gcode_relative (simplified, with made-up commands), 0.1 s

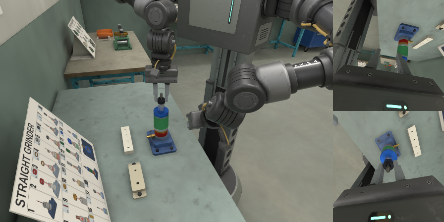R 400 -6 218, 0 0 -100, 70 -71 0, 28. L 403 164 191, -39 -59 -71, 84 -55 0, 44. Base. Camera 879 464 607, -61 -56 -55, -69 73 2

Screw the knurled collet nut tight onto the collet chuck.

T1 G91 G1 X0.0 Y0.0 Z0.0 A0.0 B0.0 C-11.7 S17.7
T2 G91 G1 X-0.4 Y-19.3 Z-0.5 A-4.4 B2.0 C5.2 S43.7
